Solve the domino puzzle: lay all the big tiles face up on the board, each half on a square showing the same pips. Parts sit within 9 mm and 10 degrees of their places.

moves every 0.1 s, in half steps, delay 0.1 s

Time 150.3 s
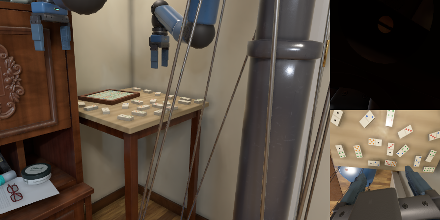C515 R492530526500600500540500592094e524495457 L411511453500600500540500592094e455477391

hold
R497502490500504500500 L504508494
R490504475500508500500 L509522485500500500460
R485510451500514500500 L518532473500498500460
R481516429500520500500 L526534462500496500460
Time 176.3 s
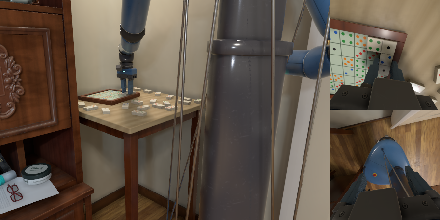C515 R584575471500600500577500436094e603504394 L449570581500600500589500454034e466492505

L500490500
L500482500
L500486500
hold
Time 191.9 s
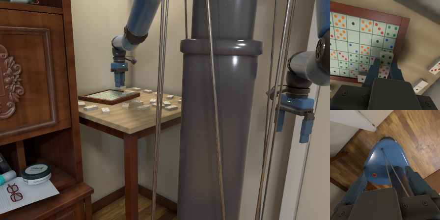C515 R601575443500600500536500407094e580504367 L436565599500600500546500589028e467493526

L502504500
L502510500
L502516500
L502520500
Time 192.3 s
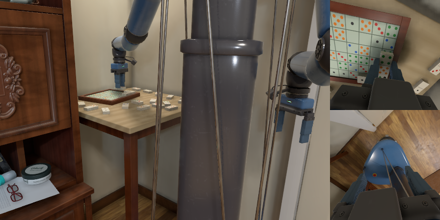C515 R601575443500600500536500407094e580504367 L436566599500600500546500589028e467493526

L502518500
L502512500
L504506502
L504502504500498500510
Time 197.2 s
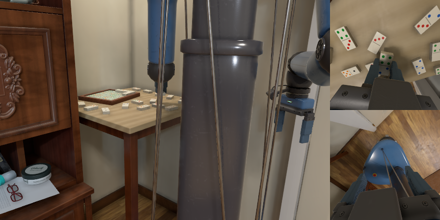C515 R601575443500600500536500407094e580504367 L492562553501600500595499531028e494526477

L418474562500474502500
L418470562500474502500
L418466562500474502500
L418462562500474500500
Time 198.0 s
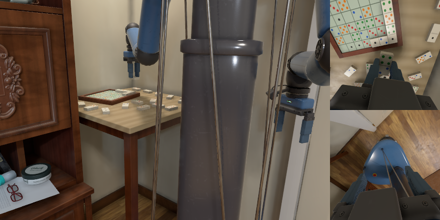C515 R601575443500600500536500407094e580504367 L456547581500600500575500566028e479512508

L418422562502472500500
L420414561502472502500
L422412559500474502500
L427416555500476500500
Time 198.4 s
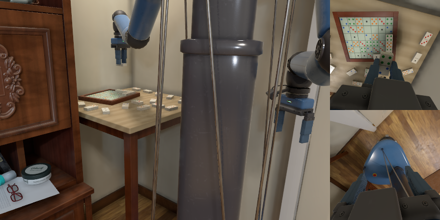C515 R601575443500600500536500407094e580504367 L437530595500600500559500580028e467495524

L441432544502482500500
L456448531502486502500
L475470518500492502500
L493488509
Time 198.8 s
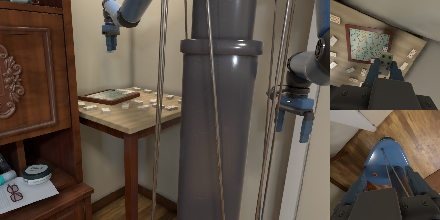C515 R601575443500600500536500407094e580504367 L424515605500600500547500588028e458475535

L500498502
hold
hold
hold
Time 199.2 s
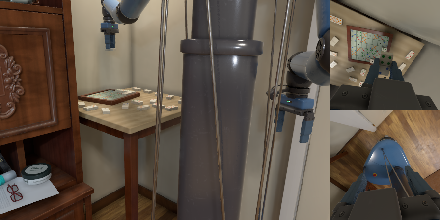C515 R601575443500600500536500407094e580504367 L423514606500600500546500589028e457473536

R500502500 L500502500
R500510500e500510500 L500508500e500510500
R500520500e500522500 L500520500e500522500
R500530500e500534500 L500530500e500534500
R500540500e500540500 L500540500e500540500
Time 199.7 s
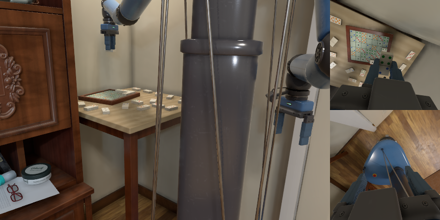C515 R601578443500600500536500407094e580506367 L423516606500600500546500589028e457475536

R500548500e500542500 L500548500e500544498
R500550500e500540500 L500550500e500544498
R500544498e500540500 L500544500e500542498
R500540498e500540500 L500538500e500542500
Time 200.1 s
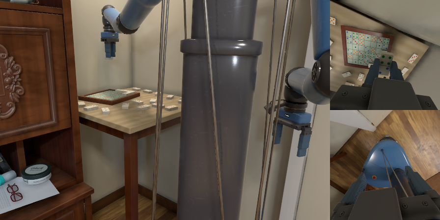C515 R601588443500600500536500407094e580515367 L423526606500600500546500589028e458484535

R500540500e500540500 L500538500e500542500
R500540500e500540500 L500540500e500542500
R500540500e500540500 L500540500e500542500
R500542500e500542500 L500540500e500542500
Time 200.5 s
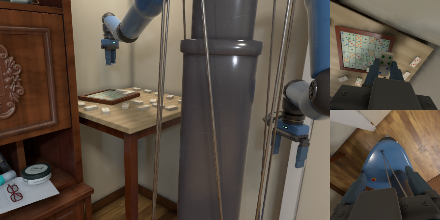C515 R601597443500600500536500407094e580525367 L423536606500600500546500589028e458494535

R500542500e500542500 L500540500e500542500
R500540500e500542500 L502540498e500542500
R500538500e498540500 L500540498e500542498
R500538500e498540500 L500538500e500540500
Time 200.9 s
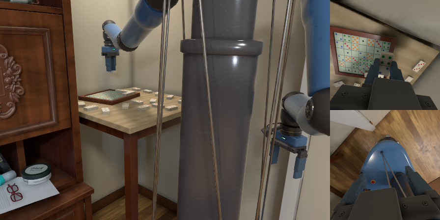C515 R601607443500600500536500407094e580534367 L423545606500600500546500589028e458503535

R500540500e500540500 L500538500e500540500
R500540500e500540500 L500538500e500540500
R500538500e500540500 L500538500e500540500
R500538500e500540500 L500538500e500540500
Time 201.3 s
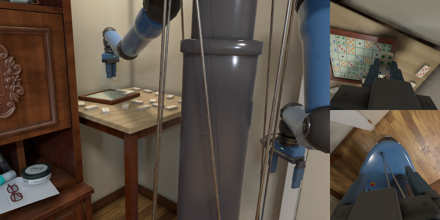C515 R601616443500600500536500407094e580543367 L423554606500600500546500589028e458512535

R500536498e500538498 L500534500e500540500
R500528498e498538498 L500526500e498536500
R500516500e498524500 L500516500e498524500
hold
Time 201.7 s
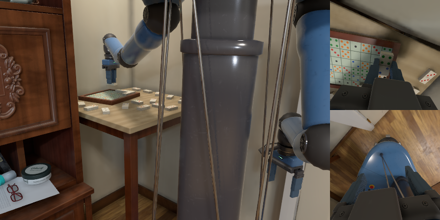C515 R601623443500600500536500407094e580552367 L423562606500600500546500589028e457521536

hold
hold
hold
L500508500
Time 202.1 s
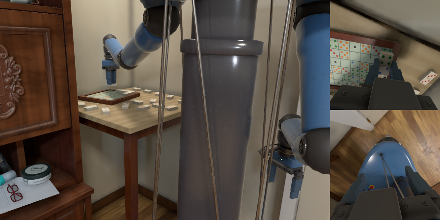C515 R601624443500600500536500407094e580553367 L423562606500600500546500589028e457521536

L500514500
L500512500
L500506500
hold
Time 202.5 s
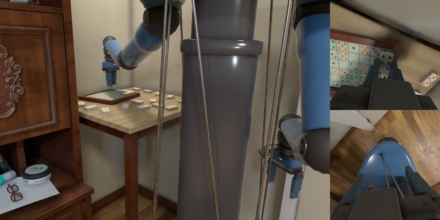C515 R601624443500600500536500407094e580553367 L423564606500600500546500589028e457522535

hold
hold
L502506498
L502512498
L500514500
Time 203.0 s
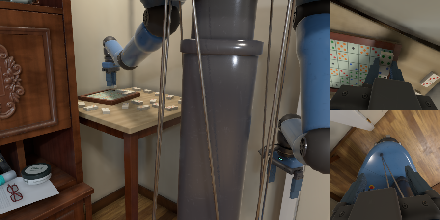C515 R601624443500600500536500407094e580553367 L423565606500600500546500589028e458522535

L500516500
L502512498
L504508498
L504508500
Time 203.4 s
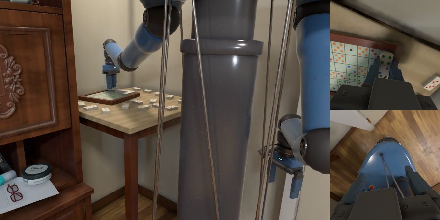C515 R601624443500600500536500407094e580553367 L423568605500600500546500589028e458524535

L502510500
L502508502
L502502504500500500510
L502500502500500500506
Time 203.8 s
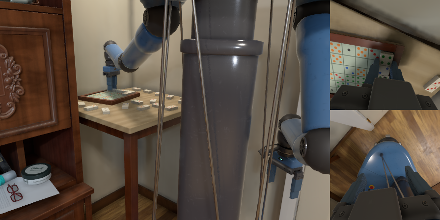C515 R601624443500600500536500407094e580553367 L424570605500600500546500589028e458524535

hold
hold
L500498500
L500490500
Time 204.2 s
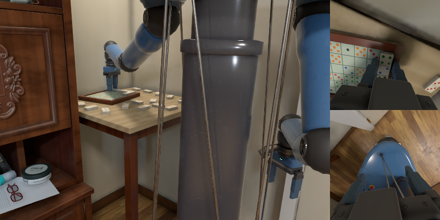C515 R601624443500600500536500407094e580553367 L424570606500600500546500589035e458524535

L504480502
L516480507502502500500
L533484512500508500507
L557490520500514500500
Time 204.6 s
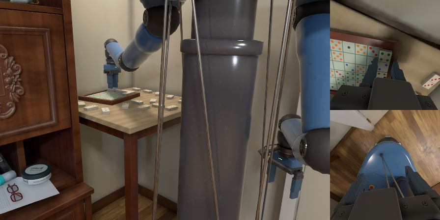C515 R601624443500600500536500407094e580553367 L425567606500600501546500589034e459524535

L578492531500518500500
L595498536500522498500
L605498539500524500500
L607502539500524500500
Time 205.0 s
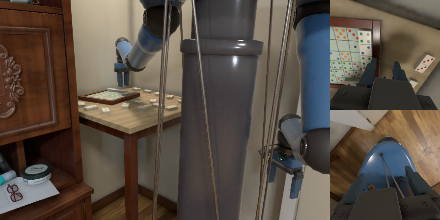C515 R601624443500600500536500407094e580553367 L442566613500600500558500582041e467524539

L601504537500524500500
L582508531500518500500
L560510522500512500500
L531506514500508498500
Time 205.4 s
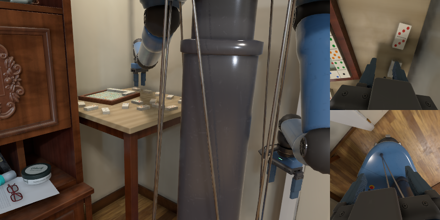C515 R601624443500600500536500407094e580553367 L463567620500600500571500571041e478521543

L510502505
hold
L502500500
hold
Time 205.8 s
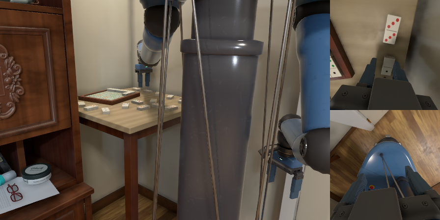C515 R601624443500600500536500407094e580553367 L467568622500600500573500568041e480519544

hold
L492500507504500504500
L483500515509500507500
L474502526513500513500
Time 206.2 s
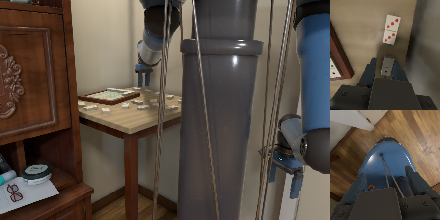C515 R601624443500600500536500407094e580553367 L467568623499600501573500568041e480519544

L466504536519500519500
L461506543523500520500
L459506545523500520500
L464504538519500517500
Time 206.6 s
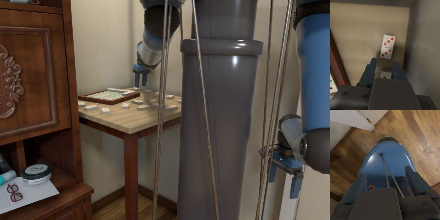C515 R601624443500600500536500407094e580553367 L460569630487598514573500568041e481520544

L474502528515500513500
L485502515509500509500
L494502506
hold
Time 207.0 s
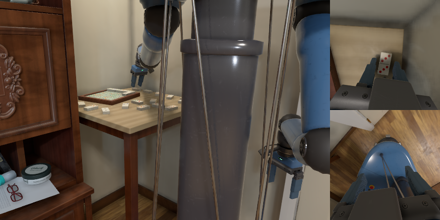C515 R601624443500600500536500407094e580553367 L454570637477594525573500568041e481521543

hold
hold
L500508500
L500516500500500500496
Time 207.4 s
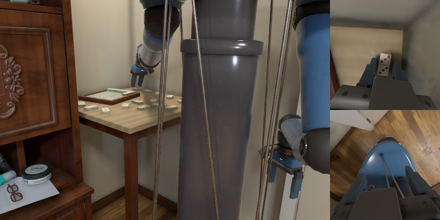C515 R601624443500600500536500407094e580553367 L454570637477594525573500568041e481520544

L500518500
L500516500
L500510500
L500506498
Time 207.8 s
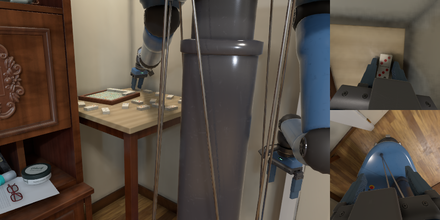C515 R601624443500600500536500407094e580553367 L454574637477594525573500568037e481521544

hold
hold
L500498500500500500487
hold
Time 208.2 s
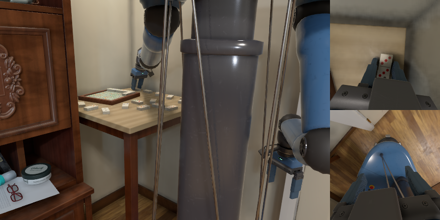C515 R601624443500600500536500407094e580553367 L454574637477594525573500568030e481521543

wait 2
L500498500500500500494
L500494500
L500490498
L501490488
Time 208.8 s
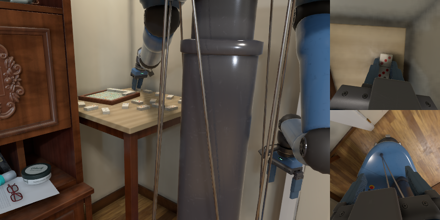C515 R601624443500600500536500407094e580553367 L454574637477594525573500568028e481521543

L502494472
L501498452
L502500438
L502500440
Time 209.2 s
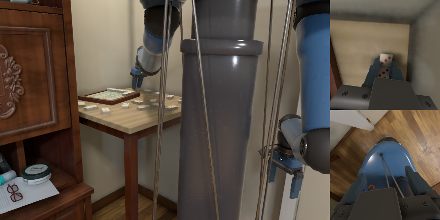C515 R601624443500600500536500407094e580553367 L454572631477594525573500568028e481531538

L501500454
L500506472
L501510488
L500508498
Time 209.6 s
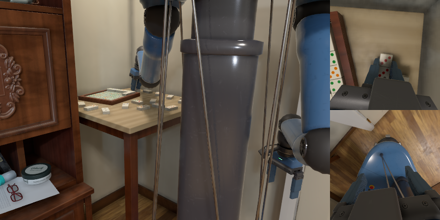C515 R601624443500600500536500407094e580553367 L454573621477594525573500568028e482542531

L500504500500500500513
L500502500
hold
hold
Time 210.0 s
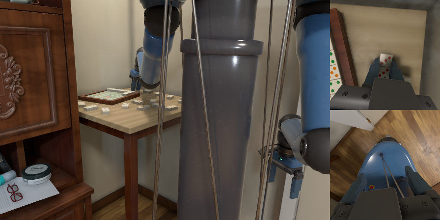C515 R601624443500600500536500407094e580553367 L454574620477594525573500568028e482542530

hold
hold
hold
hold
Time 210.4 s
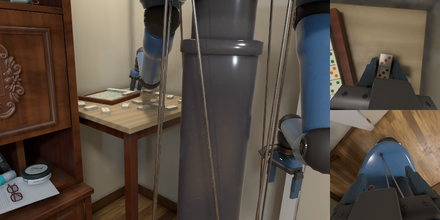C515 R601624443500600500536500407094e580553367 L454574621477594525573500568041e482542530

L500496500
L500482500
L500468500
L500474500498500496500
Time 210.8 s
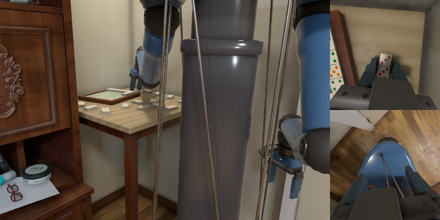C515 R601624443500600500536500407094e580553367 L454572621477594525573500568041e482542531

L500488498491500493500
L500498498485500487500
L502502498481500483500
L502504500479500481500
